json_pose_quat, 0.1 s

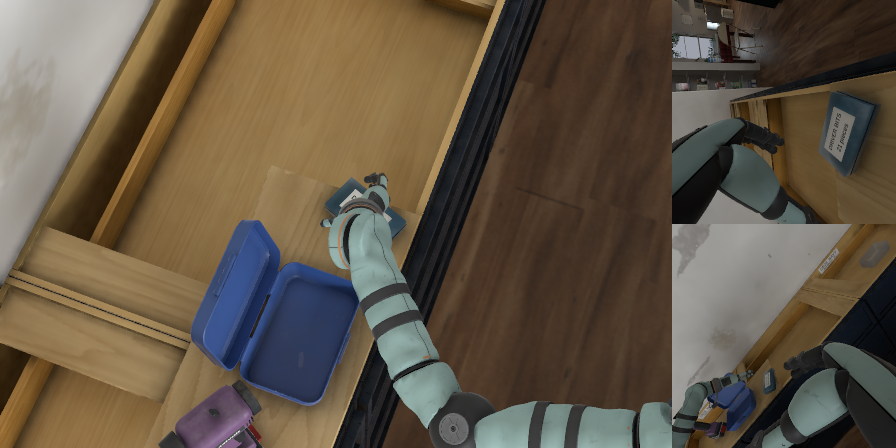R 436 -106 515, -24 97 -10, 89 18 -42, 81, tips 13 -10 103, 18 89 104, 3 90 105. L 599 448 280, 56 31 -77, -35 93 11, 81, tips 13 10 103, 18 -89 104, 3 -89 105. Camera -63 737 1836, 38 -15 -91, -41 -91 -2
{"right": {"position": [0.436, -0.106, 0.515], "rotation": [0.607, -0.572, -0.469, -0.290], "gripper": 0.081, "thumb": [0.013, -0.010, 0.103], "index": [0.018, 0.089, 0.104], "middle": [0.003, 0.090, 0.105]}, "left": {"position": [0.599, 0.448, 0.280], "rotation": [0.321, -0.150, 0.928, 0.113], "gripper": 0.081, "thumb": [0.013, 0.010, 0.103], "index": [0.018, -0.089, 0.104], "middle": [0.003, -0.089, 0.105]}}

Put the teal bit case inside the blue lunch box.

{"right": {"position": [0.436, -0.107, 0.515], "rotation": [0.607, -0.571, -0.470, -0.291]}, "left": {"position": [0.618, 0.415, 0.261], "rotation": [0.312, -0.187, 0.929, 0.070]}}
